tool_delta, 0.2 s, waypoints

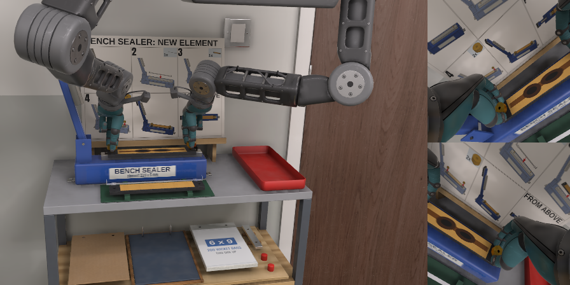R -49 401 1303, 0 100 -1, -23 1 97, 21, tips 15 29 124, 23 64 125, 7 67 126, -10 41 62. L -260 403 1253, -9 100 -2, 23 0 -97, 20, tips 15 -30 124, 24 -64 126, 6 -65 125, -10 -41 61. Base. Camera 504, 1 29 96, 100 -4 0

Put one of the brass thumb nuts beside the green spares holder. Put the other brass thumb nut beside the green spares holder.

R500500496500500500485t501512497i499495499m499492497r500501496 L500500494500500500485t501484495i498511497m500508497r500499495 B500500500
